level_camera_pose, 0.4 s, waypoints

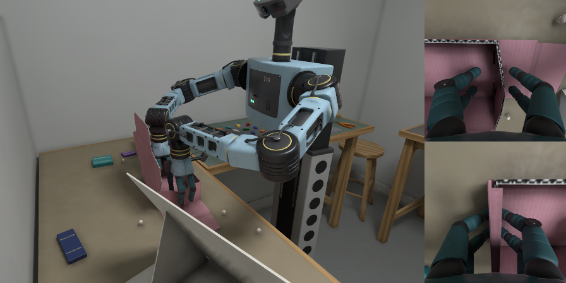R -188 501 933, 0 100 0, 46 0 -89, 6, tips 19 -10 131, 19 11 131, -19 11 131, -19 -11 131. L -92 477 747, 0 100 0, 46 0 -89, 46, tips 19 31 131, 19 -31 131, -19 -41 130, -19 32 131. Base. Camera 521, 0 37 93, 100 -1 0
R453625483500600500546500411006t500500500i500500500m500500500r500500500 L477619437500600500546500411046t500500500i500500500m500500500r500500500 B500500500

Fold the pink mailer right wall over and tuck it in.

R453626483500600498546498411000t500504498i500493497m500492498r500508497 L484607424487595528543531415045i500501500m500511500r500498500
